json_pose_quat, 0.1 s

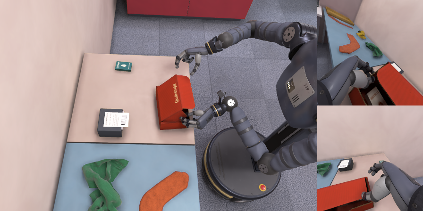R 521 -214 208, 39 56 -73, 88 -46 11, 61, tips 15 9 125, 24 85 126, 6 85 125, -10 40 66, -22 39 59. L 531 -6 109, 88 -29 -38, -32 -95 0, 0, tips 16 -39 124, 24 -55 126, 6 -54 125, -10 -43 56, -22 -42 51. Base. Camera 724 520 1134, -7 -50 -86, -100 3 6
{"right": {"position": [0.521, -0.214, 0.208], "rotation": [0.142, -0.786, -0.499, -0.335], "gripper": 0.061, "thumb": [0.015, 0.009, 0.125], "index": [0.024, 0.085, 0.126], "middle": [0.006, 0.085, 0.125], "ring": [-0.010, 0.040, 0.066], "little": [-0.022, 0.039, 0.059]}, "left": {"position": [0.531, -0.006, 0.109], "rotation": [0.090, 0.819, -0.133, 0.551], "gripper": 0.000, "thumb": [0.016, -0.039, 0.124], "index": [0.024, -0.055, 0.126], "middle": [0.006, -0.054, 0.125], "ring": [-0.010, -0.043, 0.056], "little": [-0.022, -0.042, 0.051]}, "base": [0.000, 0.000, 0.000]}

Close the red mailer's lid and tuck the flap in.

{"right": {"position": [0.527, -0.199, 0.224], "rotation": [0.137, -0.772, -0.554, -0.279], "thumb": [0.015, 0.008, 0.125], "index": [0.024, 0.086, 0.126], "little": [-0.021, 0.039, 0.059]}, "left": {"position": [0.531, -0.005, 0.109], "rotation": [0.091, 0.819, -0.134, 0.551], "thumb": [0.014, -0.048, 0.121], "index": [0.022, -0.047, 0.123], "middle": [0.006, -0.052, 0.124], "ring": [-0.011, -0.042, 0.056]}}
